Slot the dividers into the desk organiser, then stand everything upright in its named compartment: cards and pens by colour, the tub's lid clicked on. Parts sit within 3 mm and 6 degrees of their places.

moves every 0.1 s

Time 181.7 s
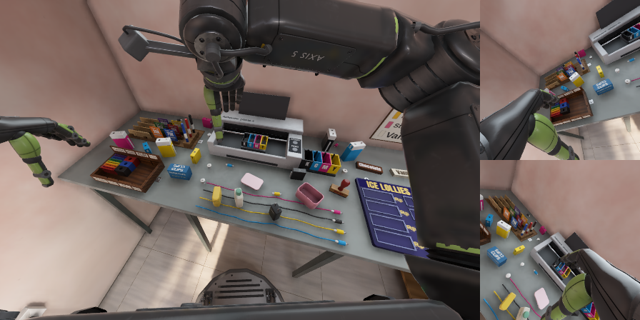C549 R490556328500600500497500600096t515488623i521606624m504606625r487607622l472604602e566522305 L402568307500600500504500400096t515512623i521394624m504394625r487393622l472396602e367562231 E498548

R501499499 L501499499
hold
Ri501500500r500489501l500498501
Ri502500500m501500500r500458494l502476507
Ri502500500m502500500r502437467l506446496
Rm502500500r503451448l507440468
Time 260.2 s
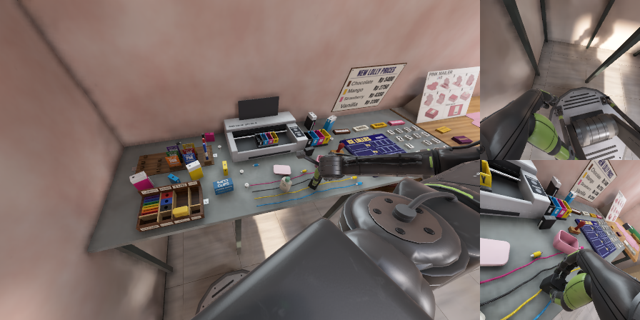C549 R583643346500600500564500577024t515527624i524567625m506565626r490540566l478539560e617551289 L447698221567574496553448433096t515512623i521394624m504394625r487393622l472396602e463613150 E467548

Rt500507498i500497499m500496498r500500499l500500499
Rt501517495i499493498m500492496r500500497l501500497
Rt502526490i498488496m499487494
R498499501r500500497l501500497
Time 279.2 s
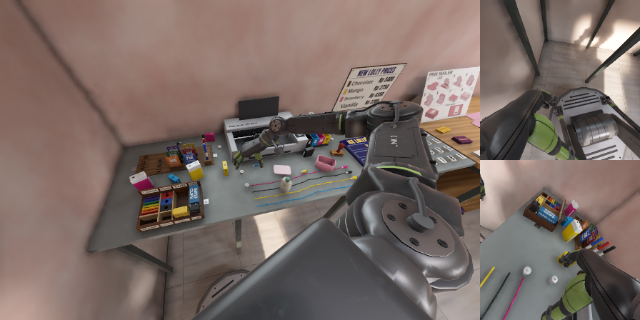C549 R511637361500600499400500498095t515491624i524602625m506601625r490540566l479539560e591557324 L448698221567574496553448433096t515512623i521394624m504394625r487393622l472396602e464613150 E467548

R550509511500504499500
R551508509500505499500
R550509508500505499500
R548508508501504500500
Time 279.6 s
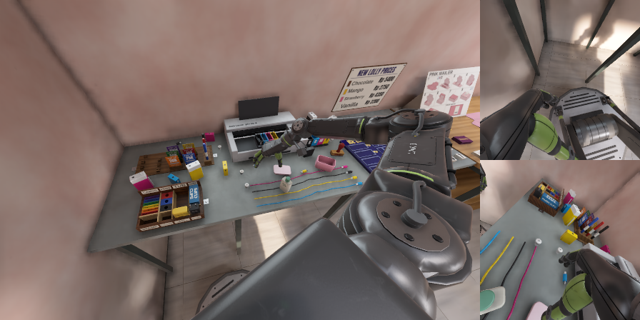C549 R536642366500600499400500505095t515491624i524602625m506601625r490540566l479539560e599558317 L448698221567574496553448433096t515512623i521394624m504394625r487393622l472396602e464613150 E467548

R545508507501503500500
R534506505500503500500
R522504503
R510501502500501499500
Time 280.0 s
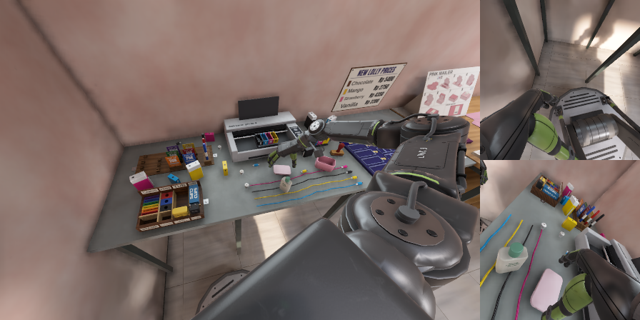C549 R552645368500600499400500509095t515491624i524602625m506601625r490540566l479539560e603558313 L447698221567574496553448433096t515512623i521394624m504394625r487393622l472396602e463613150 E467548

hold
hold
hold
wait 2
R498499500
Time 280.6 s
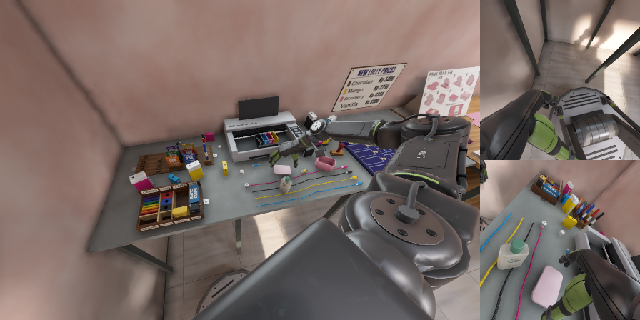C549 R553645369500600500400500510095t515491624i524602625m506601625r490540566l479539560e603558312 L447698221567574496553448433096t515512623i521394624m504394625r487393622l472396602e463613150 E467548

R497499500
hold
hold
hold
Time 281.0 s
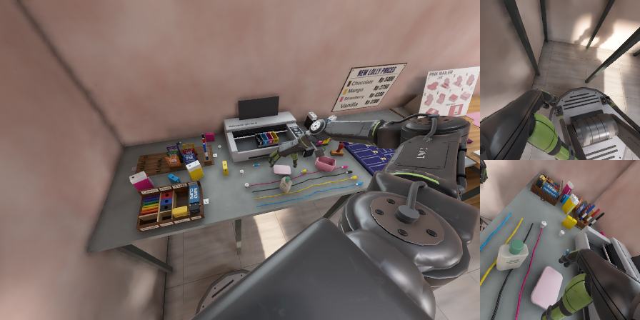C549 R552645369500600500400500510095t515491624i524602625m506601625r490540566l479539560e603558313 L447698221567574496553448433096t515512623i521394624m504394625r487393622l472396602e463613150 E467548

R499506499t500502500i500498500m500499500
R500512498
R500513498i500499500
R500512499t500506500i500495500m500495500
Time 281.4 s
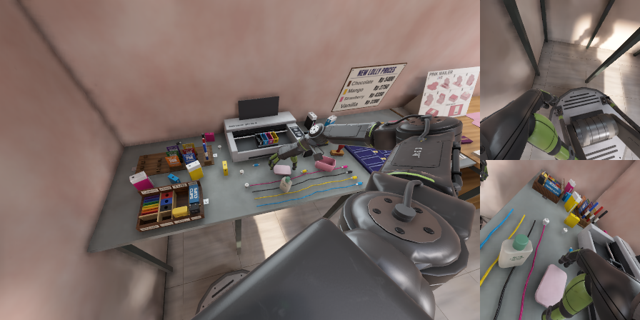C549 R552649368500600500400500510091t515494624i524600625m506600625r490540566l479539560e602559314 L447698221567574496553448433096t515512623i521394624m504394625r487393622l472396602e463613150 E467548

R499510500
R499507500t500506500i500495500m500495500
R499503500t500502500i499500500m500499500
Rt500510501i500496501m500495500r500500499l500501499
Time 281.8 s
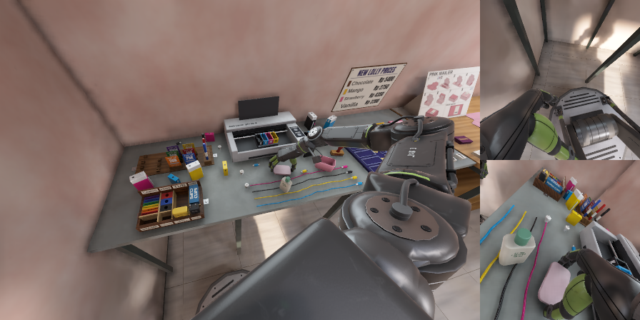C549 R552652368500600500400500510081t515500624i523595625m506595625r490540566l478539560e601560315 L448698221567574496553448433096t515512623i521394624m504394625r487393622l472396602e464613150 E467548

Rt501521501i500490501m500490500r500500497l501500497
Rt501531499i499484501m500485499l501500497
Rm500485499r500500497l501501497
Rt502530498m500485499r500500497l501501497
